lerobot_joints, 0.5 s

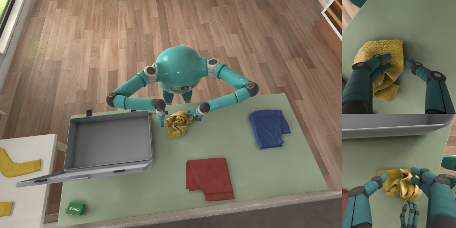R joints 117 80 -63 127 109 -96 -103, 405 -188 138, 0 0 -100, -100 1 0, 50, tips 0 -34 145, 12 33 146, -12 33 146. L joints 133 62 -101 126 -71 56 139, 371 49 34, -15 -23 -96, 53 80 -27, 31, tips 0 24 144, 12 -24 146, -12 -24 146. Torso joints 341. Base. Camera 876 -189 1269, -41 6 -91, 13 99 0
{"right_j1.pos": 116.8, "right_j2.pos": 79.7, "right_j3.pos": -62.9, "right_j4.pos": 126.9, "right_j5.pos": 108.7, "right_j6.pos": -95.8, "right_j7.pos": -103.4, "right_grip.pos": 40, "right_thumb_x.pos": 0.0, "right_thumb_y.pos": -34.4, "right_thumb_z.pos": 145.5, "right_index_x.pos": 11.5, "right_index_y.pos": 32.8, "right_index_z.pos": 146.4, "right_middle_x.pos": -11.5, "right_middle_y.pos": 33.4, "right_middle_z.pos": 146.5, "left_j1.pos": 133.4, "left_j2.pos": 61.8, "left_j3.pos": -101.0, "left_j4.pos": 125.7, "left_j5.pos": -70.7, "left_j6.pos": 55.9, "left_j7.pos": 139.3, "left_grip.pos": 24, "left_thumb_x.pos": 0.0, "left_thumb_y.pos": 23.7, "left_thumb_z.pos": 144.0, "left_index_x.pos": 11.5, "left_index_y.pos": -24.0, "left_index_z.pos": 145.6, "left_middle_x.pos": -11.5, "left_middle_y.pos": -23.8, "left_middle_z.pos": 145.5, "t1.pos": 341.4, "forward.pos": 0.0, "left.pos": 0.0, "turn_left.pos": 0.0}

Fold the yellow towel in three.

{"right_j1.pos": 116.8, "right_j2.pos": 79.7, "right_j3.pos": -62.9, "right_j4.pos": 126.9, "right_j5.pos": 108.7, "right_j6.pos": -95.8, "right_j7.pos": -103.4, "right_grip.pos": 40, "right_thumb_x.pos": 0.0, "right_thumb_y.pos": -34.7, "right_thumb_z.pos": 145.5, "right_index_x.pos": 11.5, "right_index_y.pos": 32.4, "right_index_z.pos": 146.4, "right_middle_x.pos": -11.5, "right_middle_y.pos": 33.7, "right_middle_z.pos": 146.5, "left_j1.pos": 133.5, "left_j2.pos": 61.0, "left_j3.pos": -100.8, "left_j4.pos": 125.8, "left_j5.pos": -70.8, "left_j6.pos": 55.6, "left_j7.pos": 140.3, "left_grip.pos": 0, "left_thumb_x.pos": 0.0, "left_thumb_y.pos": -2.1, "left_thumb_z.pos": 133.8, "left_index_x.pos": 11.5, "left_index_y.pos": -2.6, "left_index_z.pos": 139.2, "left_middle_x.pos": -11.5, "left_middle_y.pos": -3.0, "left_middle_z.pos": 139.1, "t1.pos": 341.4, "forward.pos": 0.0, "left.pos": 0.1, "turn_left.pos": 0.0}
